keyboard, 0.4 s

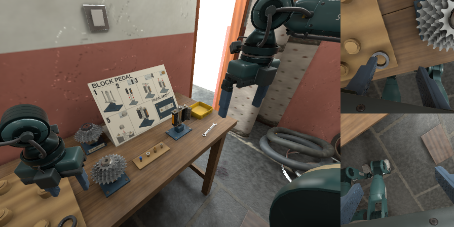R 187 205 332, 0 100 0, 91 0 41, 110. L -258 373 207, -1 100 1, 97 1 23, 60. Base. Camera 509, 0 56 83, 100 0 0

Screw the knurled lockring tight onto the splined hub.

L> a12 f23 s24 q15
